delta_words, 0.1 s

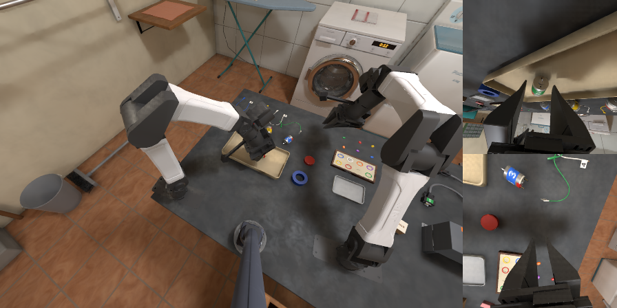R 382 525 486, -17 98 13, 13 -11 99, 20. L 98 600 387, 50 86 11, -26 2 96, 46. Camera 632, 0 84 55, 100 0 0

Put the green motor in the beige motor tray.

R tipaway 0 L left 10 up 28 tipright 1
